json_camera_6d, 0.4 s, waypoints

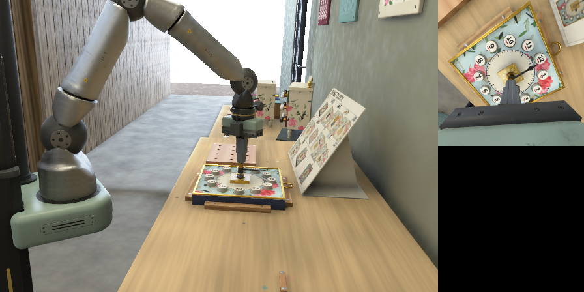R 65 36 1158, -2 96 28, 85 16 -50, 0. Base. Camera 453, 3 -96 -28
{"arm": {"position": [0.065, 0.036, 1.158], "rotation": [0.524, -0.226, 0.821, 0.851, 0.158, -0.500], "gripper": 0.000}, "base": [0.000, 0.000, 0.000]}

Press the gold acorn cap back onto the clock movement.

{"arm": {"position": [0.065, 0.034, 1.158], "rotation": [0.524, -0.218, 0.823, 0.851, 0.165, -0.498], "gripper": 0.000}, "base": [0.000, 0.000, 0.000]}
